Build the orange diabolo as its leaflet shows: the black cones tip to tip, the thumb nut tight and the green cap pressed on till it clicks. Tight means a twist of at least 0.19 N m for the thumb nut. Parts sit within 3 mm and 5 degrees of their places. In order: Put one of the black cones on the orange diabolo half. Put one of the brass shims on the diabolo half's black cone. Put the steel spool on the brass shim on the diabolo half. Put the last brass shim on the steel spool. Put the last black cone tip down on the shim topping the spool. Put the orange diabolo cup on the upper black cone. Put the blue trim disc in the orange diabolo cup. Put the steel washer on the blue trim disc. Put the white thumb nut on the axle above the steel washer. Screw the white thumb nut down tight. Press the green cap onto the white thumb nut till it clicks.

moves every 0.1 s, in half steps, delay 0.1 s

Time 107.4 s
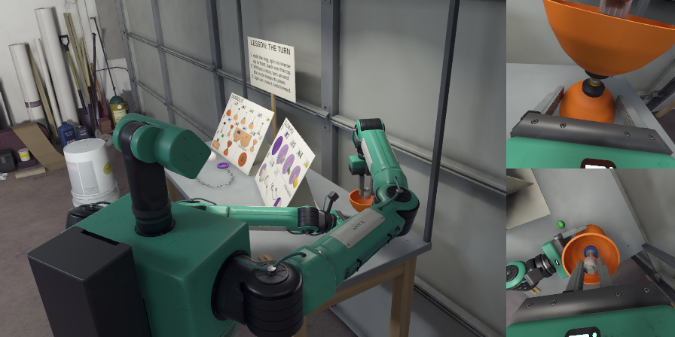C525 R576680567500600499600500504024e569641475 L579712566592535520521500402098e435683552

R496526498
R496514498
R497510499
R497508499
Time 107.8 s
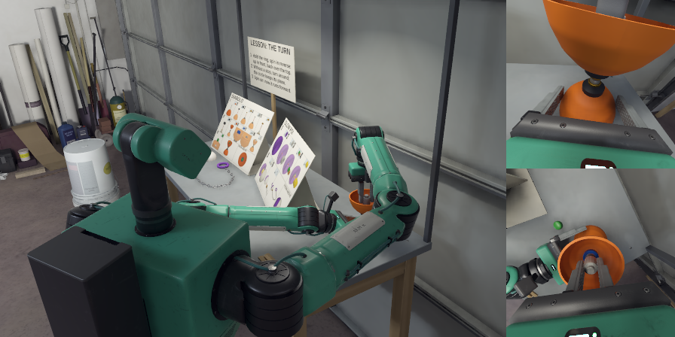C525 R576686567500600499600500504024e569644474 L579712566592534520521500402098e435683552

R496504498
R498500497
hold
hold
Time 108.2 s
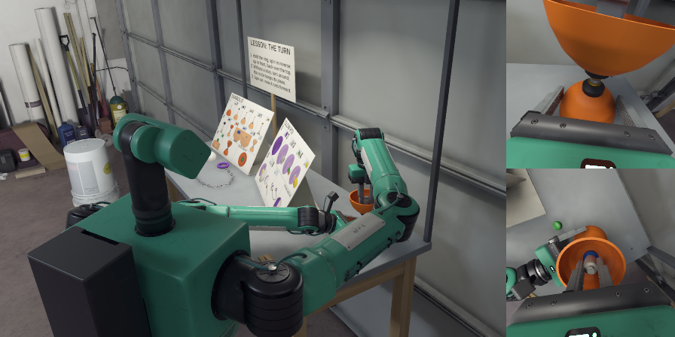C525 R576687567500600499600500504024e569644474 L579712566592534520521500402098e435683552

R497502499
R497504499500506500500
R496504498500540500500
R496500498501578497500
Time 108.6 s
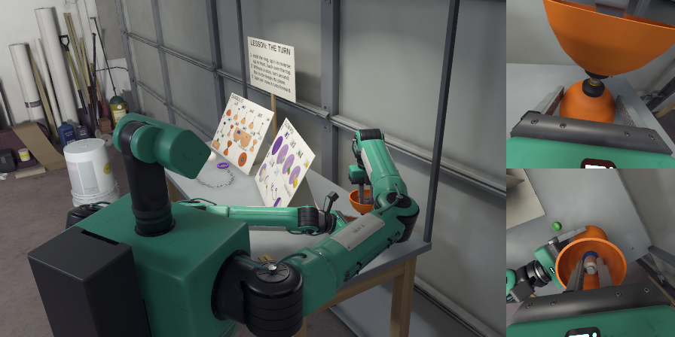C525 R576688567500600499600500500024e569645474 L579712566592534520521500402098e435683552

R497500499501598497500
R497500499499600498500
R497500499499600498500 L497498499
R496500498499602498500
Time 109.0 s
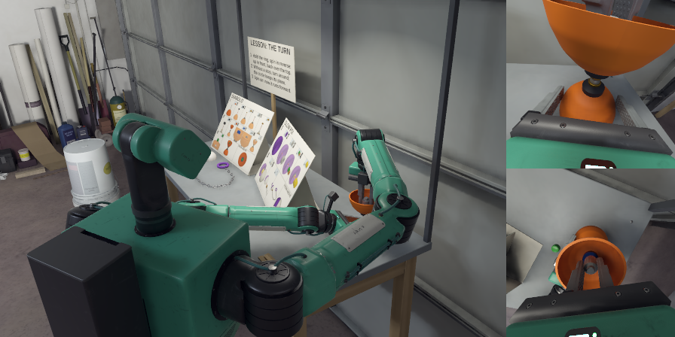C525 R576688567499600500577501436024e569645474 L579712566592534520521500402098e435683552

R496500498499602498500
R496500498499600498500
R497500499499602498500
R497500499499596498500
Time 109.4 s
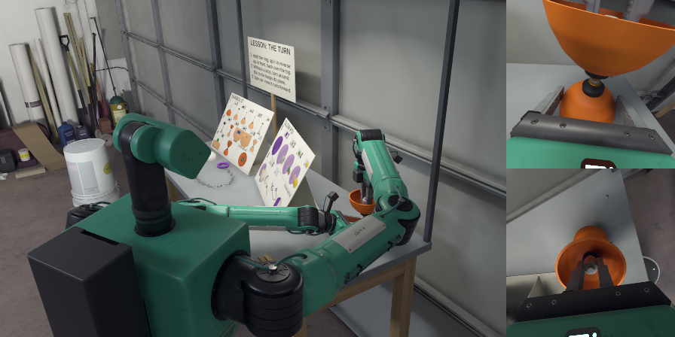C525 R576688567499600501515501401024e569646474 L579712566592534520521500402098e435683552

R497500499499574498500
R496500498499550498500
R496500498499536498500
R497500499497532499500
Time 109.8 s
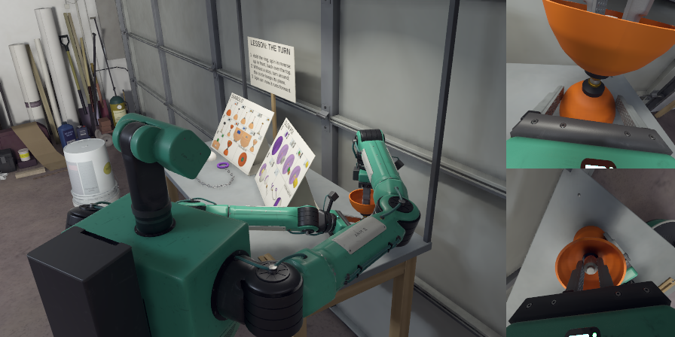C525 R576688567500600501466501406024e570647474 L579712566592534520521500402098e435683552

R497500499497532499500
R494500499499538498500
R496500498500560500500
R497500499500584500500
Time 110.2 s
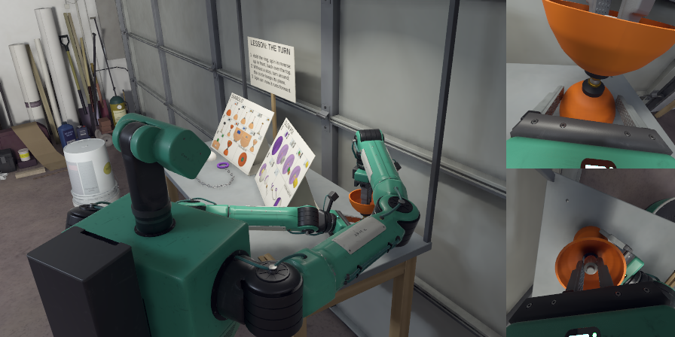C525 R576688567500600501441501419024e569647474 L579712566592534520521500402098e435683552

R497500499498596501500
R496500500499594498500
R496500500499562498500
hold
